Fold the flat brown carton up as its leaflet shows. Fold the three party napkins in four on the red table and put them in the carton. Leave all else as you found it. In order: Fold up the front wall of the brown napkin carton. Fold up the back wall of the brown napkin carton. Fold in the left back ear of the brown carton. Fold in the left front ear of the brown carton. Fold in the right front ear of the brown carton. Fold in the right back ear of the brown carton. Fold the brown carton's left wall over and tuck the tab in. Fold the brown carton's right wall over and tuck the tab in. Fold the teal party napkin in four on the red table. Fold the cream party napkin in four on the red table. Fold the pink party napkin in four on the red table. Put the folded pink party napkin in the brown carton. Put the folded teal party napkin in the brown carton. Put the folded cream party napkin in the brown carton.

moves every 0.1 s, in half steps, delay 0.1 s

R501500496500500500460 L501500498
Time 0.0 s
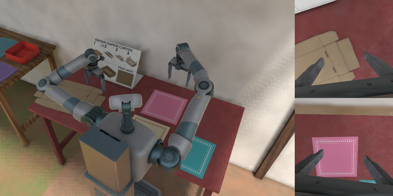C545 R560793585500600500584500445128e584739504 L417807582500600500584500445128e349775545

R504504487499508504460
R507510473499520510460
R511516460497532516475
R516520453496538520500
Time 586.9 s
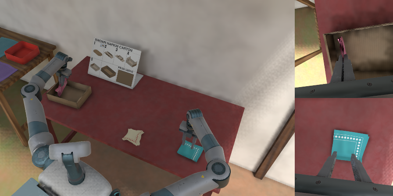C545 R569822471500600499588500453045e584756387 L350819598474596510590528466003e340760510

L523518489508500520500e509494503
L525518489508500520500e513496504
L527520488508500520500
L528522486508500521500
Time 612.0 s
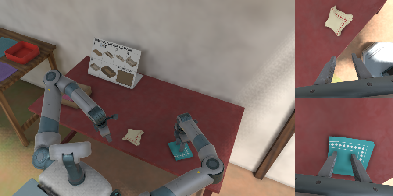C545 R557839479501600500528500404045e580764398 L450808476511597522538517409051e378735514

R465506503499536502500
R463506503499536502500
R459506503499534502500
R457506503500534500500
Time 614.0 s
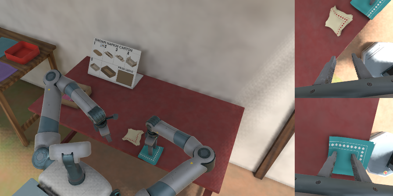C545 R515839471500600500457501410045e573762410 L450808476511597522538517409051e378735514

hold
hold
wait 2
R498506493
R497506491
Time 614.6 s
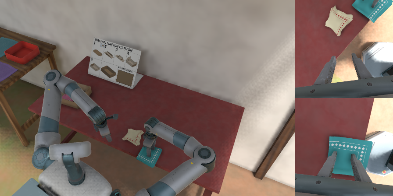C545 R513839469500600500457500410045e573762409 L450809476511597522539517409051e378735514

R496506488
R496506488
R495506490
hold
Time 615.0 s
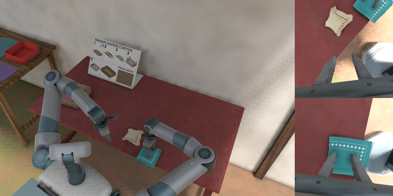C545 R513839468500600500457500410045e573762409 L450809476511597522539517409051e378735514

hold
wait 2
R499500496
R499492496
R499476496
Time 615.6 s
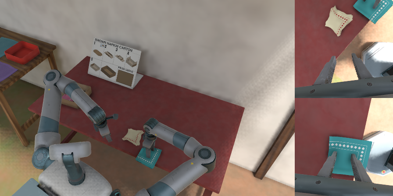C545 R512839467500600500457500410045e573761409 L450809476511597522538517409051e378735514

R503462499500500500497 L503502499500502500500
R516458503 L516502497502506501500
R534458507 L534504494504510501504
R556458510 L558506492508514503500
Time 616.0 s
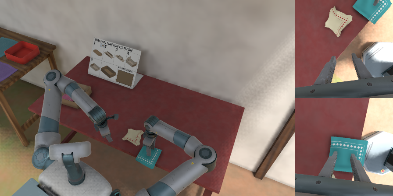C545 R514832468500600500457500410042e574758407 L452809476511597523536517408053e380735514

R572454511 L573508488510518501504
R584452513 L578508486510522501500
R588454514501500498497 L575510483512522502500
R589462512 L568510478512522502500
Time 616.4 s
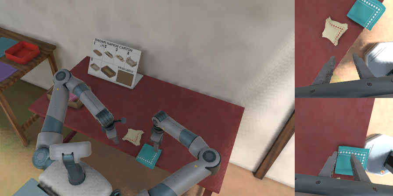C545 R527825470500600500457500410039e577755401 L464810474512596527526523406057e395734514

R590468513 L559512473516522501504
R593474512 L552514469519522500500
R596478511e514494471 L549514468521520501500
R596482511e510492476 L545516466521520501500
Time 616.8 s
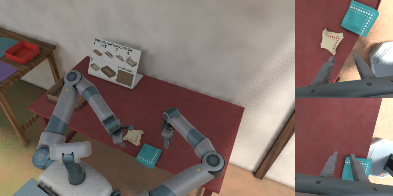C545 R542820472500600500457500410039e579754396 L474812470515593534514532406061e410732510

R596484509500502500497 L540516467521520501503
R596486509 L538520468521520501500
R599488507 L536520468521520501500
R601490506501500498500 L536522468521520501500
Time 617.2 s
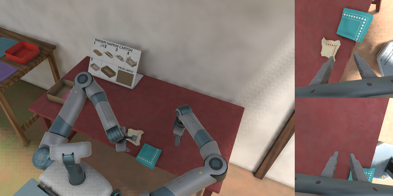C545 R558817474499600500456499410036e581754392 L480814465519588543503543410064e425731504

R600492504 L534522467523520501503
R583496502 L533524469523520501500
R565498502 L533524469523520501500e580498449
R538500500 L533526471521520501500e574498449
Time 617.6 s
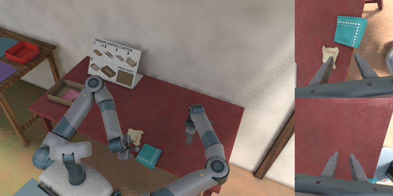C545 R573816475499600500456500410036e582755390 L486818460523582552493554416067e440731496

L533526471521518501503e574504449
R504500499 L534528473523516499500
L535530476525514500500
L535532476525514500500
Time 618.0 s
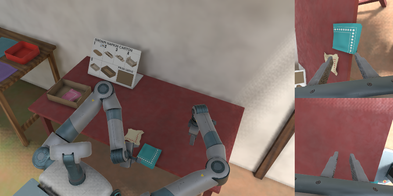C545 R575816475500600500456500410036e582755390 L492822456528576558486563424070e449732490

L535534478527514501500
L533536477527512501500
L533538477527512501504
L533540477527512501500
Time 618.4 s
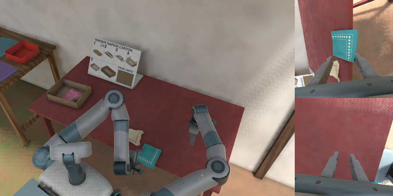C545 R576816475500600500456500410036e582755390 L498828452532566568480575437074e466737475

L530540480525510500500
L521530486519508500500e540540461
Le517544499
Le499548527
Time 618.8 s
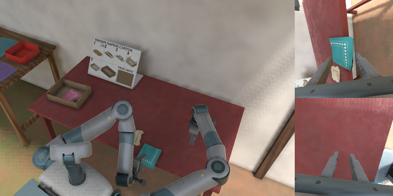C545 R576816475500600500456500410036e582755390 L503833449535557574477582448074e474744467

L498504499e493548534
L503508497504502499500e501538515
L506512494506504500500
L507512492506504500500
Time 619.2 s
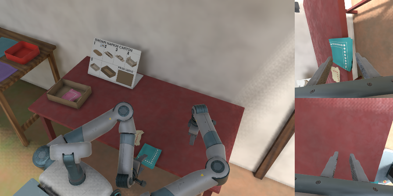C545 R575816475500600500456500410036e582755390 L503834449536556574476583449074e475751469

L504506495504502499500
hold
L497502501
hold
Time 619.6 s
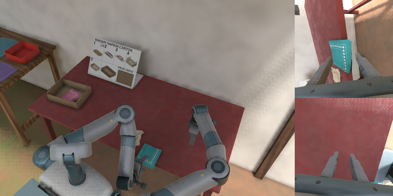C545 R575816475500600500456500410036e582755390 L504834449537555575476584451074e476752468

hold
hold
hold
L496502501
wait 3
L498502499
L503508509
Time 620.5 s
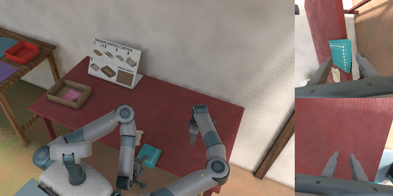C545 R575816475500600500456500410036e582755390 L504835449537555575476584451074e476752468

L508518520
L514526534
L518532542
L517532544
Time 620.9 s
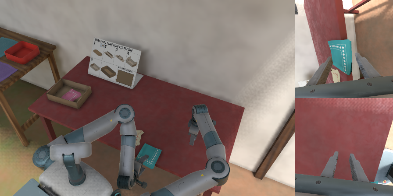C545 R575816475500600500456500410036e582755390 L506837452537555575476584451074e474753471

L517528537
L511520525
L504508512500500500494
L497500501
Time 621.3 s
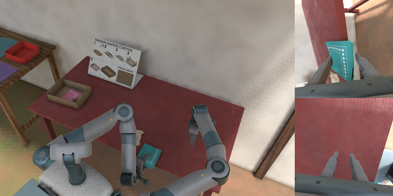C545 R575816475500600500456500410036e582755390 L508841458537555575476584451074e473754474

L496496494500500500488
L494494492
L495494490500500500487
L493492489
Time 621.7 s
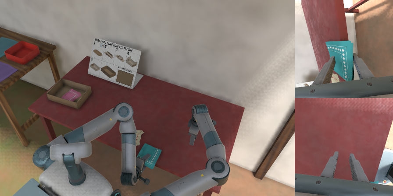C545 R575816475500600500456500410036e582755390 L508841458537555575476584451044e473754473

L492492491500500500488
L492492491
L494492494501500498490
L496494494
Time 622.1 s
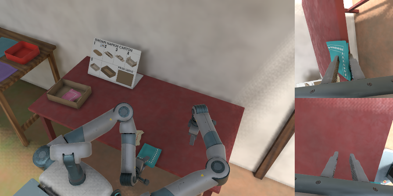C545 R575816475500600500456500410036e582755390 L508839456537555575476584451021e473753473

L496496494500500500491
L494498492
L494500492
hold
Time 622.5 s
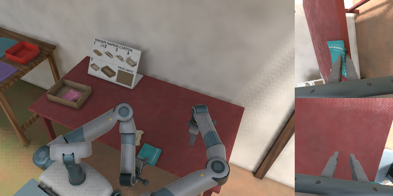C545 R575816475500600500456500410036e582755390 L507839455537555575476584451012e473753472

hold
hold
L498502499501500498488
hold
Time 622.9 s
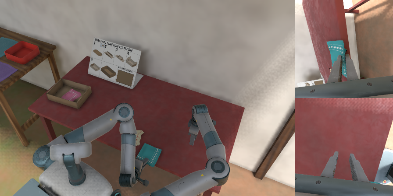C545 R575816475500600500456500410036e582755390 L507839455537555575476584451006e474753472

hold
hold
L496506499497500501500
hold
hold
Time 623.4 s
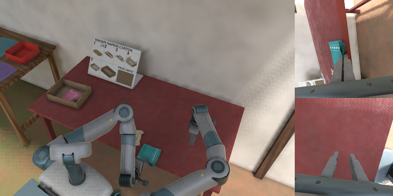C545 R575816475500600500456500410036e582755390 L507838455537554576477584452002e474753472

L496496499492500504500
L496486499485500508500
L497472501477498511500
L499460504473498512500e441446558
